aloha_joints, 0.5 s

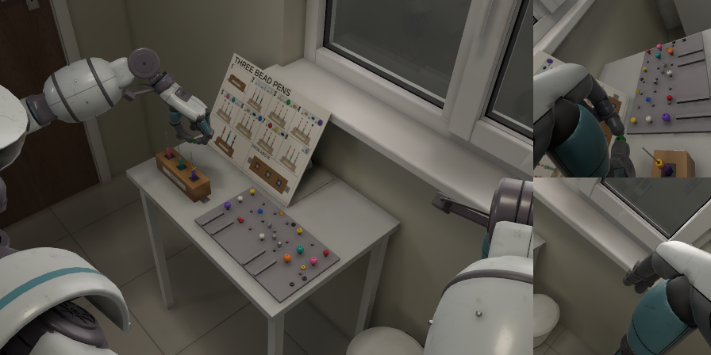R joints 63 103 -20 109 96 -64 16, 594 -582 1175, -1 0 -100, 100 0 -1, 119, tips 21 -14 152, 30 130 154, 6 130 155. L joints 76 49 -40 91 93 -72 -45, 764 258 895, 4 -10 -99, -34 93 -11, 1, tips 24 -42 133, 27 -72 136, 9 -56 80. Torso joints 416. Base. Camera -16 -640 1823, 57 47 -67, 64 -77 0
[1.325, 0.863, -0.692, 1.594, 1.618, -1.260, -0.778, 0.01, 0.024, -0.042, 0.133, 0.027, -0.072, 0.136, 0.009, -0.056, 0.080, 1.095, 1.797, -0.351, 1.908, 1.667, -1.122, 0.282, 1.00, 0.021, -0.014, 0.152, 0.030, 0.130, 0.154, 0.006, 0.130, 0.155, 0.416, 0.000, 0.000, 0.000]

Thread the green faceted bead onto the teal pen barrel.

[1.275, 0.940, -0.636, 1.560, 1.658, -1.245, -0.810, 0.00, 0.025, -0.046, 0.132, 0.027, -0.069, 0.134, 0.009, -0.056, 0.080, 1.092, 1.795, -0.350, 1.908, 1.665, -1.124, 0.282, 1.00, 0.021, -0.014, 0.152, 0.030, 0.130, 0.154, 0.006, 0.130, 0.155, 0.417, 0.000, 0.000, 0.000]
